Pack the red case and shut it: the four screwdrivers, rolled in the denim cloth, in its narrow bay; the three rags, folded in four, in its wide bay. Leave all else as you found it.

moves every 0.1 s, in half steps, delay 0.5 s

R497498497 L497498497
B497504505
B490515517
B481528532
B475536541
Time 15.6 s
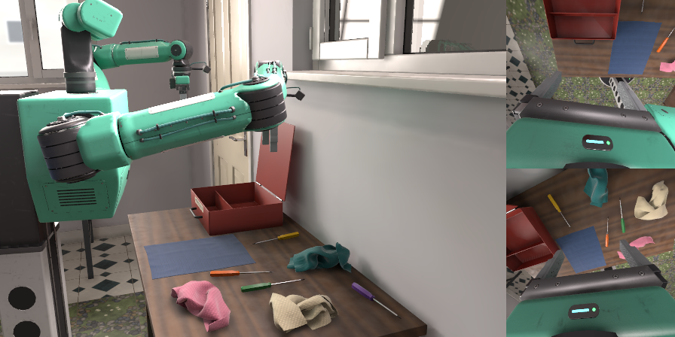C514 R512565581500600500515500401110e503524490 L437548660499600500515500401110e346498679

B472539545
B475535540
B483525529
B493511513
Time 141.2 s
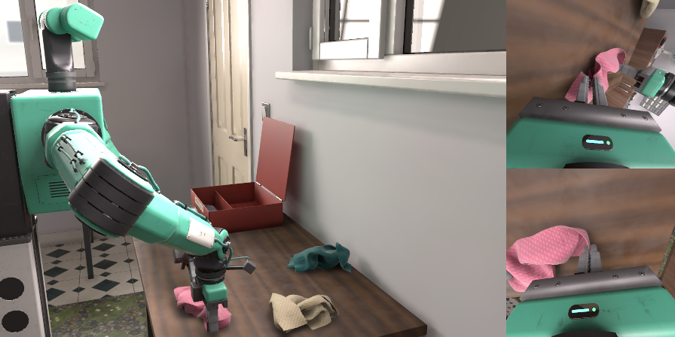C514 R474656485500600500532500405002e445550413 L460648521524567430521426436009e400632638

L496502505
L497504510498500499500
L496500515
L497494519496500499500
L500488521494500498500
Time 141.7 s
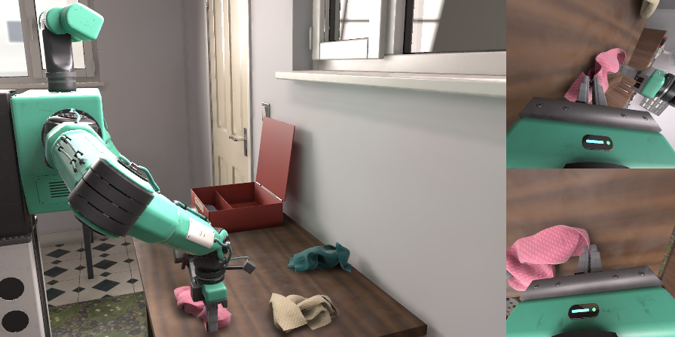C514 R474656485500600500532500405002e445550413 L460648521524567430521426436007e400632638

L500486518
L499490510
hold
hold
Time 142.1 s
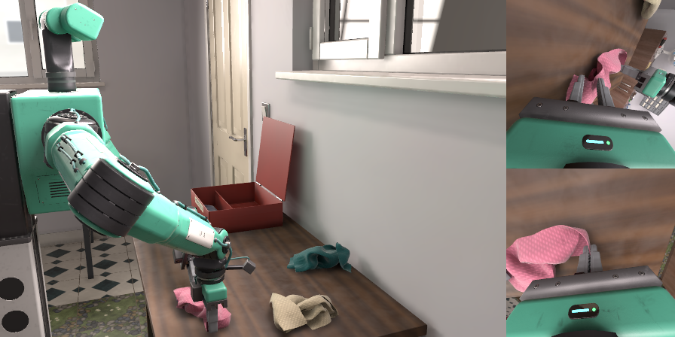C514 R474656485500600500532500405002e445550413 L459648523524567429521425437025e399632639

L498502496500500500497
L499506489500500500495
L499506486
L500506484
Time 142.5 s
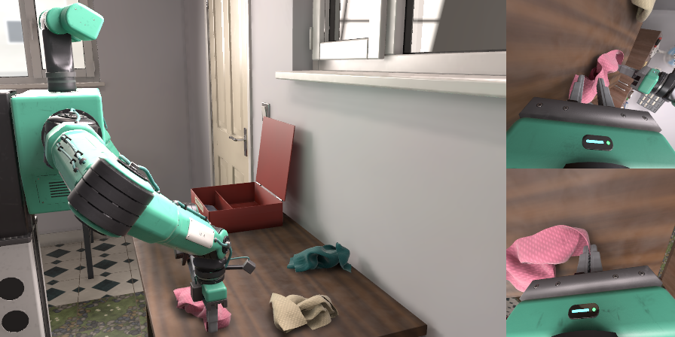C514 R474656485500600500532500405002e445550413 L460646526525565428521424439025e398632643

L499506486
L498506487
L498502493498500499497
hold
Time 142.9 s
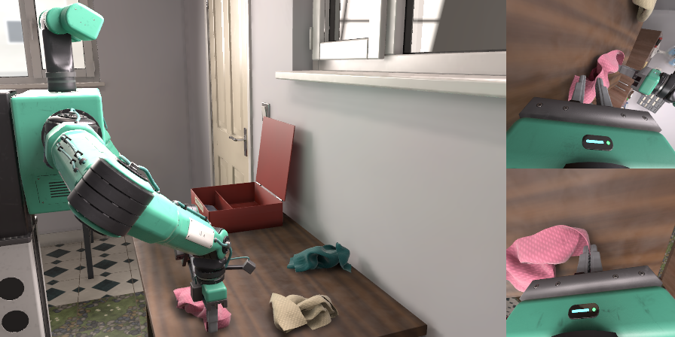C514 R474656485500600500532500405002e445550413 L460647525524565428521424439020e398632642

hold
L497498500500500500491
L497498500500500500491
L497498500500500500495
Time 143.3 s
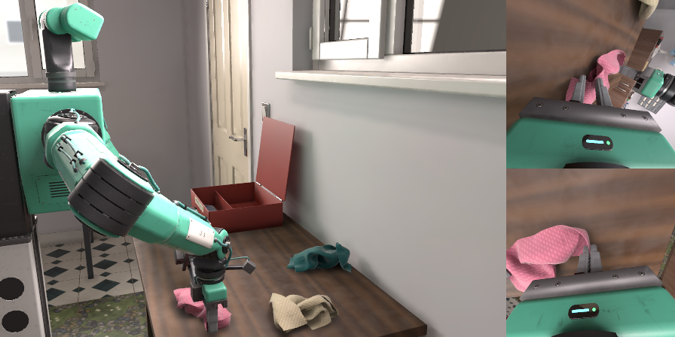C514 R474656485500600500532500405002e445550413 L461649522524565428521424439020e399633639

hold
hold
hold
R499484502500492500500 L499484504505506497500
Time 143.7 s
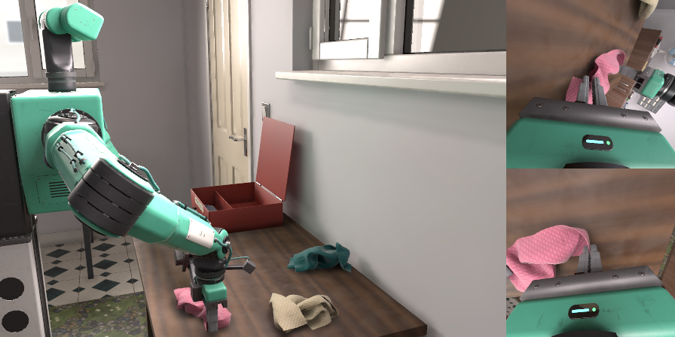C514 R474656485500600500532500405002e445550413 L461649521525564428520423439007e398633639

R497470503500486500500 L498470506512512492500e538480508
R496462505500484500500 L497464510515514489500e543474511
R496460505500482500500 L496464515515514489500e541474511
R498460506500480500500 L494462516515514489500e541472511
R498458509500480500500 L496462517516516490500
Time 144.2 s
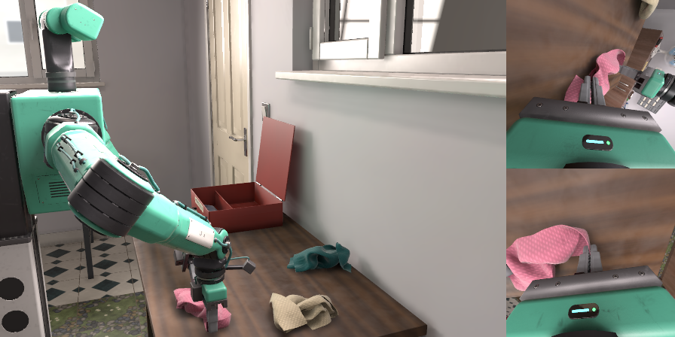C514 R474656485500600500532500405002e445550413 L460649521525564428520423439004e398633639

R497456510501478498500 L496458523516520487500
R495454512503476500500 L494456526514522486500
R496452520506472500500 L494456532514524486500
R494450529507468498500 L493454539513526485500
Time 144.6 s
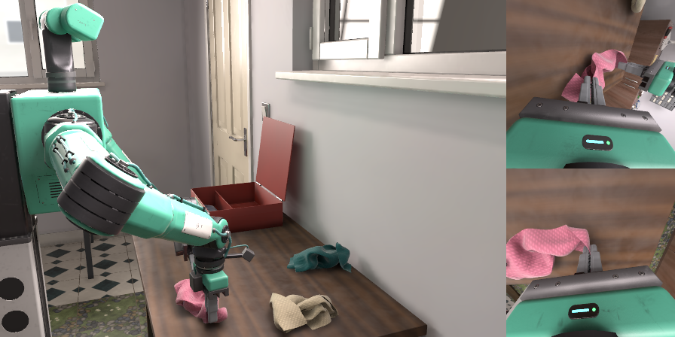C514 R474648486500600500543500410002e441549411 L460642523523570432509429430004e406628641

R493450539508468499500 L494454547513526485500
R493450546508466499500 L493452554513526485500
R493448554508466499500 L492450559513528485500
R494446560510466501500 L492450562513528485500
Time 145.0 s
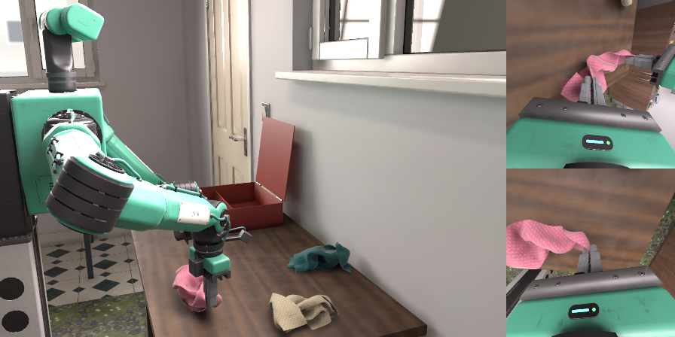C514 R473639488500600501558501419002e438548409 L459634528521576438492438422003e415621645

R491446566511464499500 L493452567516528484500
R490450568510466498500e551484527 L492454569516528484500e508468525
R490450568508466499500 L492454569514528483500e506442555
R492450569510466501500 L492456569513526485500e506424568
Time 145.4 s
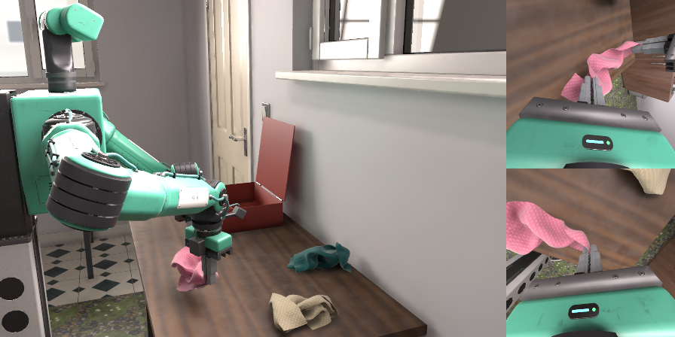C514 R472628496500600507577505436002e439547410 L458624538518580442469449420003e422611654

R492454569511468499500 L494458569513526488500
R493458564510470498500 L493462567512526489500
R491460563508470496500 L491462566512526489500
R493462564510472495500 L491464566512524492500
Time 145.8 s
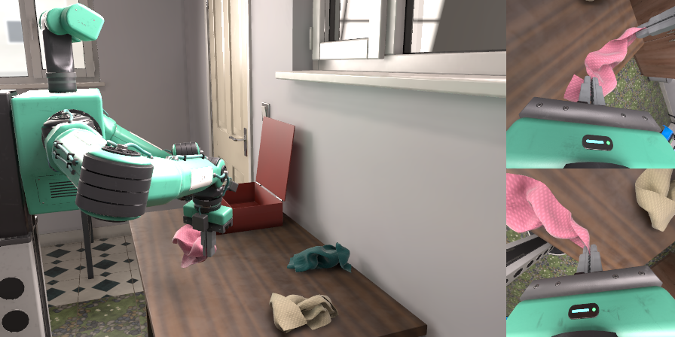C514 R471617510497599514591508459002e448545414 L457613553516584448447463424003e424601664

R493462567510474495500 L492466569512524492500
R493464567510474495500 L492468569512524492500
R494468569510476495500 L492470569511522493500
R494468566510476495500 L493470567511522493500
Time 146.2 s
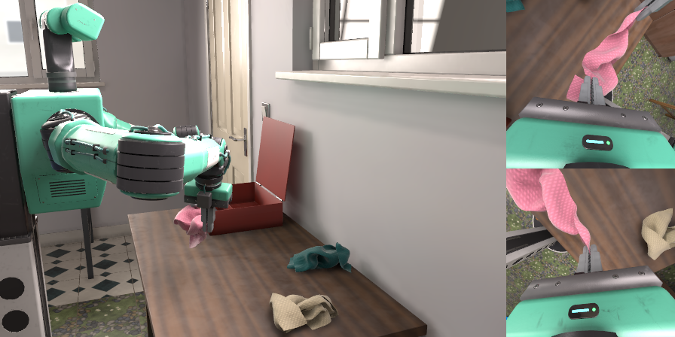C514 R470606525494598520598510483002e459540423 L456604568515587454429477434003e424587678

R494470566510476495500 L493474567511520493500
R495474564508478496500 L493474564509520492500
R494476563508478496500e534482555 L494476563509520492500
R493478554507482495500e528484550 L495480556510516495500
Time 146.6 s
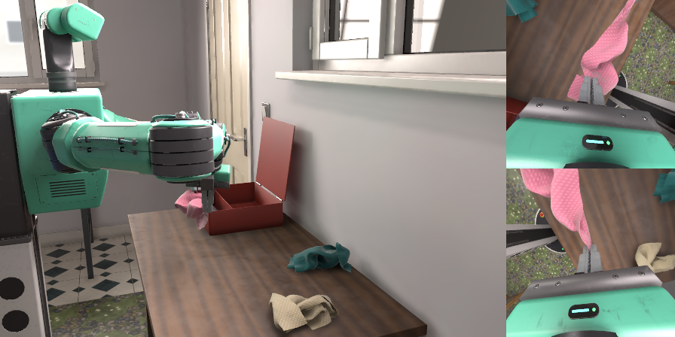C514 R468598539492596525600507505002e470536433 L454597583513591459416488447003e419578688

R496484533505490497500 L496488533505510497500
R498494509503496500500 L498496509
hold
R498500496
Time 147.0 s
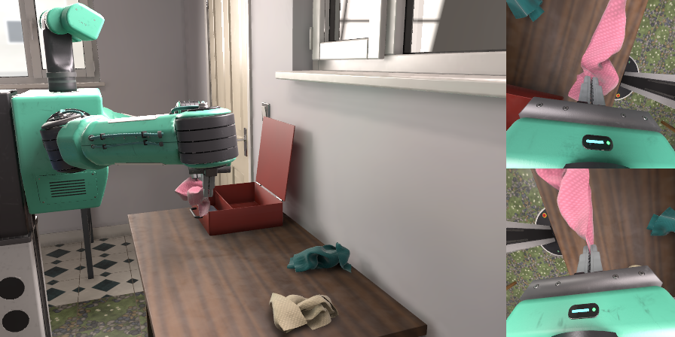C514 R468592554490595530597503523002e479533446 L453591598511593465408496460003e411571697

hold
hold
L497498500
hold
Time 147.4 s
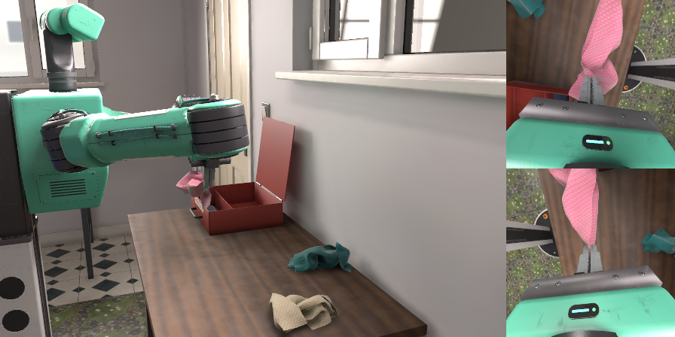C514 R467589562489594533595500532002e483531452 L452589606511594467405500468003e406568701

hold
hold
hold
hold
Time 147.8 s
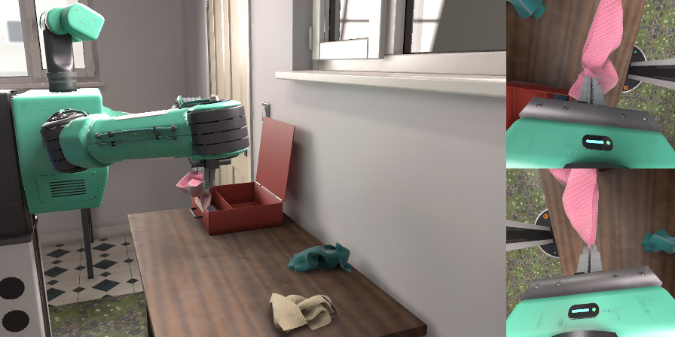C514 R467589562489594533595500532002e483531452 L453589606511594467405500468003e406568701

hold
R500498494493500496500 L495498506509500502500
R502498486484500494500 L492498512515500504500
R503500484481500494500 L494500513518500507500
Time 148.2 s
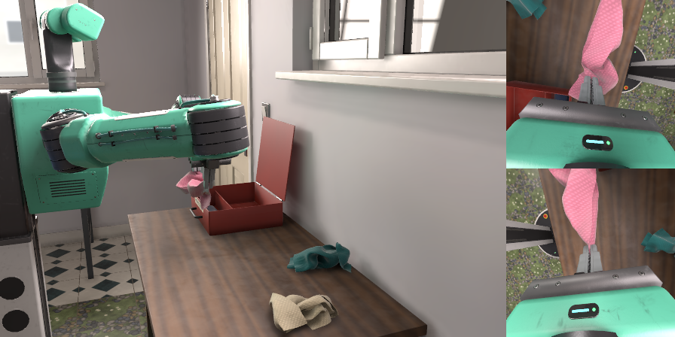C514 R467589562489594533595500532002e483531452 L453589606511594467405500468003e406568701

R504498485484500494500 L494500510516500506500
R501498490 L495498506510500503500
hold
R497498497498500499500
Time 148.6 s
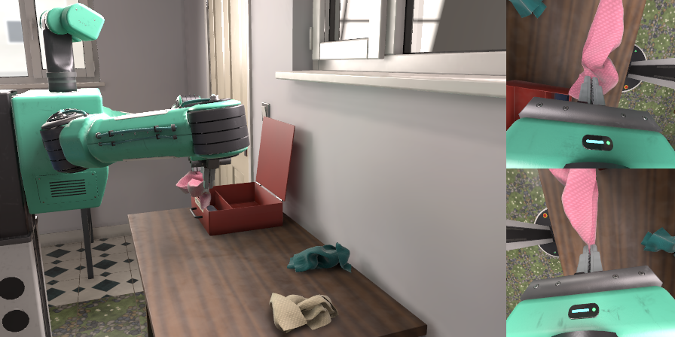C514 R467589561490595531595500532002e483531453 L452589606510595470405500468003e407567701

hold
hold
hold
hold
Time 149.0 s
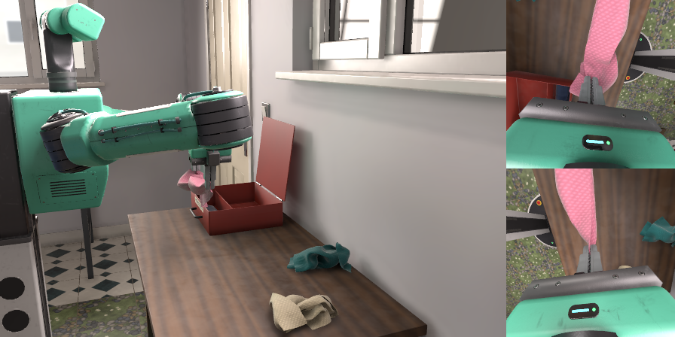C514 R468589558493598520595500532002e484527456 L452589609507598480405500468003e411564699

hold
hold
hold
hold
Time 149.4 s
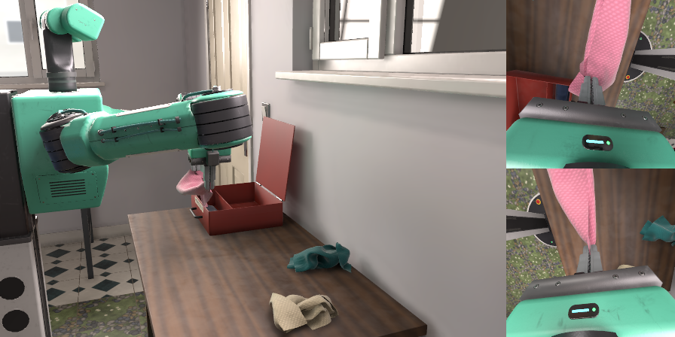C514 R468589558494598520595500532002e484527456 L451589609506598480405500468003e411564699

hold
hold
hold
hold
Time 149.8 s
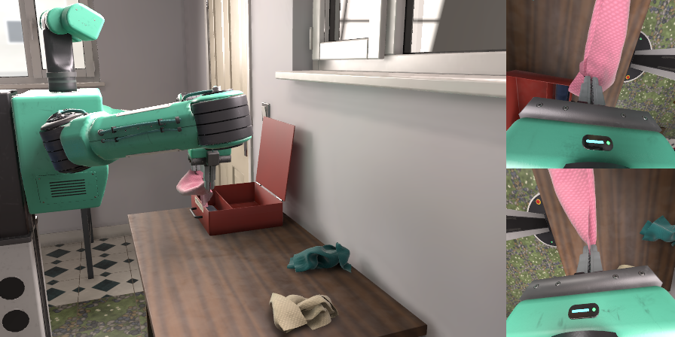C514 R468589558494598520595500532002e484527456 L451589609506598480405500468003e411564699

hold
L499498502488500495509
L497498503478500492500
L496498505475500489500
L496498505478500492500
L496498507481500494500
L496498507484500494500
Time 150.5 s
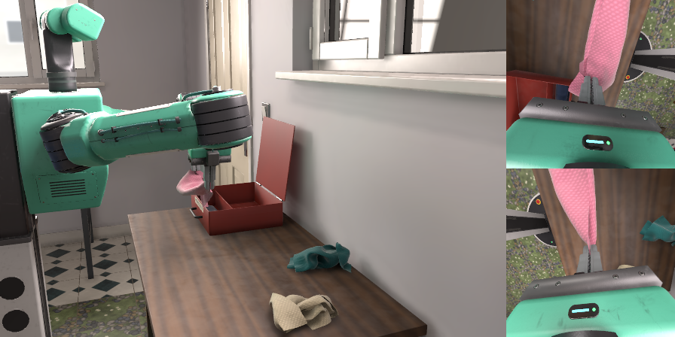C514 R468589558494598520595500532002e484527456 L451589609506598480405500468003e411564699

L496498507487500494500
L496498507488500495500
L496496507488500495500
L495498506488500495500
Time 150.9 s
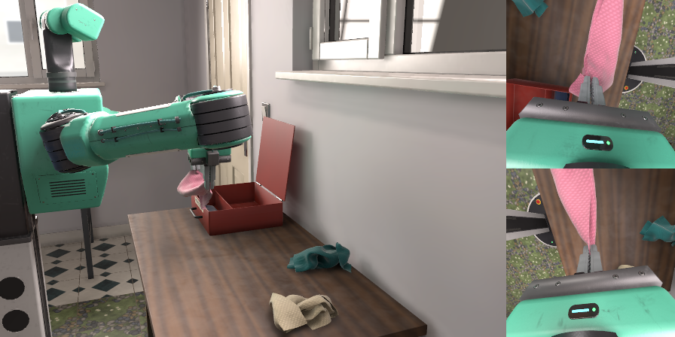C514 R468589558494598520595500532002e484527456 L451589609512592464405500468004e400569705

L495498506488500495500
L495498506490500497500
hold
hold
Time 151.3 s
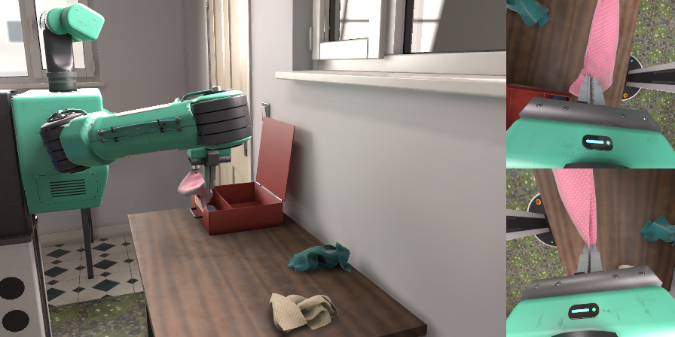C514 R468589558494598520595500532002e484527456 L451589611516587454405500468004e391571708

L498498499500500500500
hold
hold
hold
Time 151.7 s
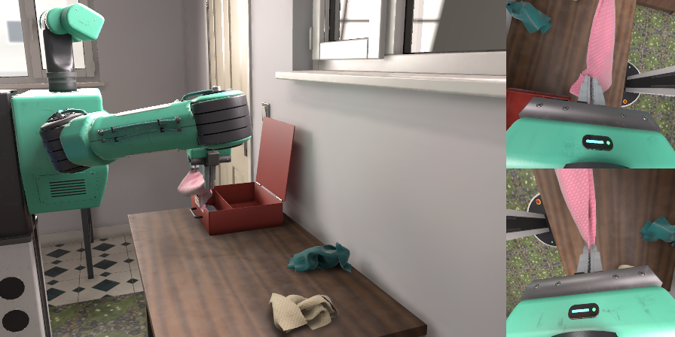C514 R468589558494598520595500532002e484527456 L450588613519582447405500468004e384573710

hold
L497498497
hold
hold
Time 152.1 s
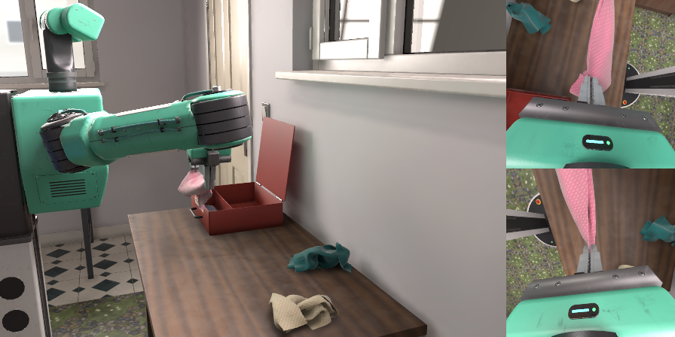C514 R468589558494598520595500532002e484527456 L450588613519582446405500468004e383573710

hold
hold
hold
hold
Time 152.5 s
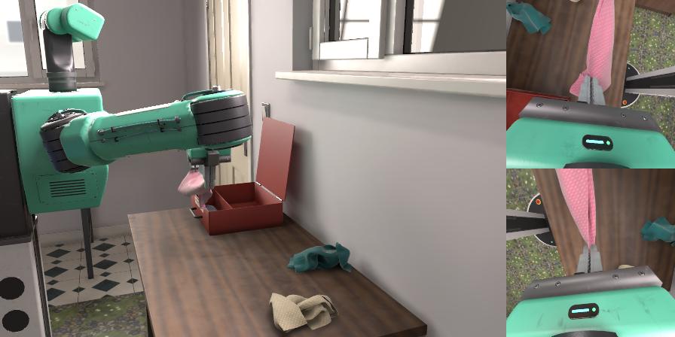C514 R468589558494598520595500532002e484527456 L450588613519582446405500468004e383573710

hold
L497498503498500499500
L495498506
L495500509496500499500
L495500509
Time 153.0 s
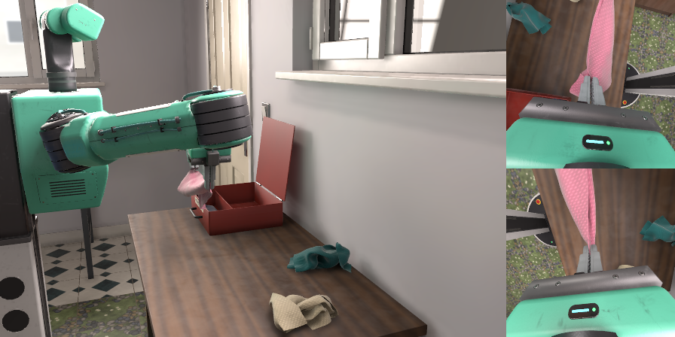C514 R468589558494598520595500532002e484527456 L450588613519582446405500468004e383573710

L494498510496500499500
L494498510
L495498509498500499500
L495498509498500499500
hold
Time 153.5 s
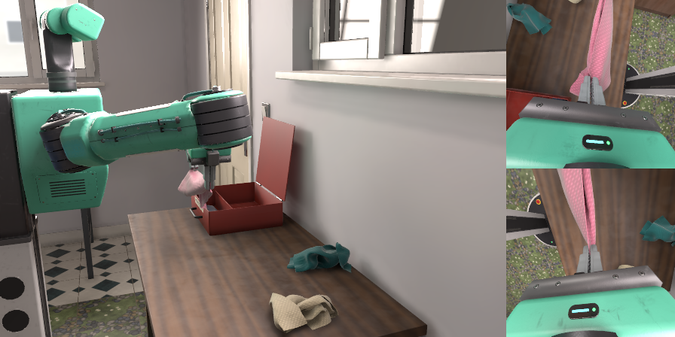C514 R468589558494598520595500532002e484527456 L450588614519581444405500468004e381573711

hold
hold
hold
hold
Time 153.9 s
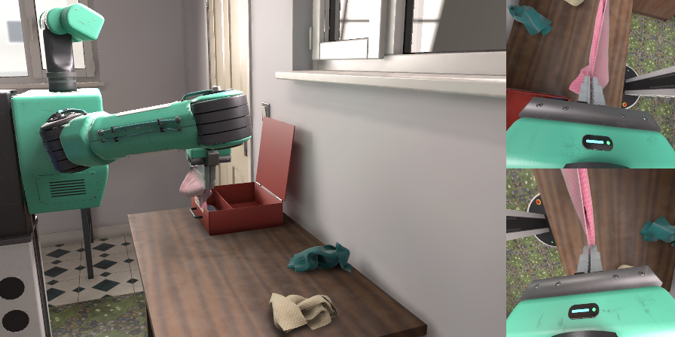C514 R468589558494598520595500532002e484527456 L449588616520579442405500468004e377573712

hold
hold
hold
hold
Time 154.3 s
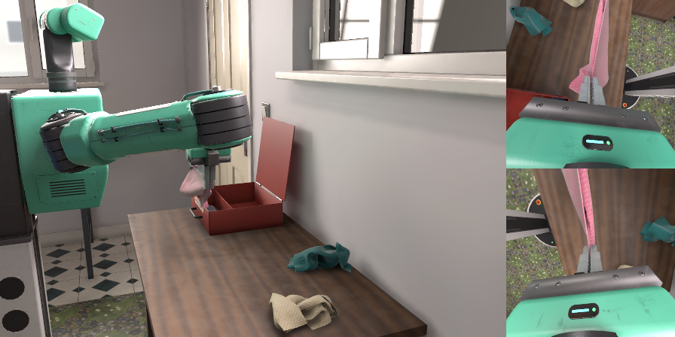C514 R468589558494598520595500532002e484527456 L449588617520579441405500468004e375573712

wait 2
R497486500504500501500 L501514493491500498490
R497470503510500503500 L504530483481500494500
R495462506512500505500 L505536478477500491500
R495462509515500504500 L506536474475500489500e470528495
R494460510515500504500 L508536472475500492500
R494460510515500504500e490494487 L509538468475498492500
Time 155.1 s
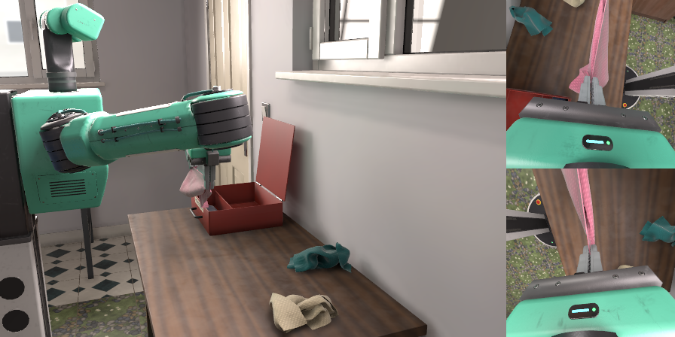C514 R468589559494598520595500532002e484527456 L449589616520578441405500468004e375573712

R494458513515498504500 L510540467477498491500
R493458515515498504500 L508538465478500492500
R493460515512500505500 L511534462478500492500
R493460518512500505500 L511532459478500492500
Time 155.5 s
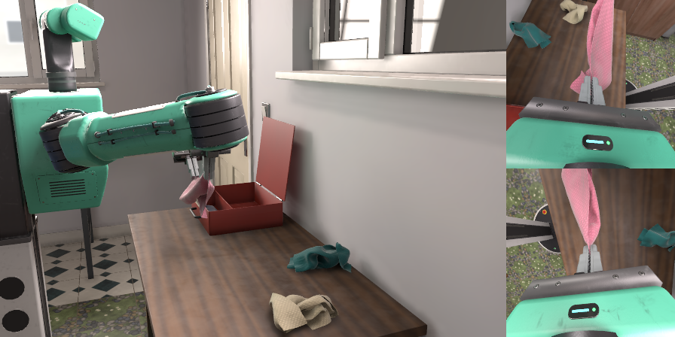C514 R468581560490595530595500532002e482527452 L450597611524564427405500468003e369579712

R492460519513500503500 L511528459481500494500
R492462519513500503500 L511526459485500496500
R492462519512500505500 L511524459488500495500
R490464521512500505500e502494501 L511524459488500495500
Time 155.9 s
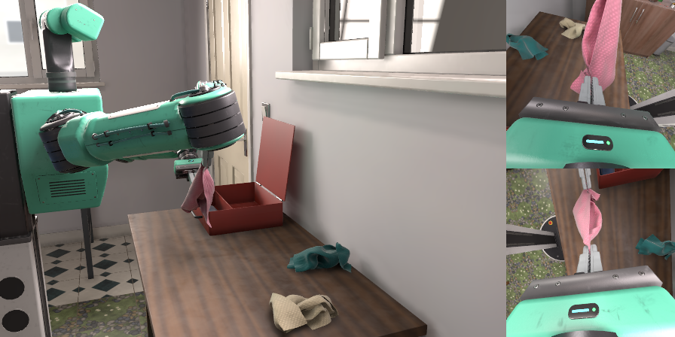C514 R466572563487591539595500532002e481526450 L453605604528548417405500468003e366588708

R490466521513500503500e500494503 L512522461490498497500
R492468519513500503500e500496503 L508518465491500498500
R494474510 L504514480
hold
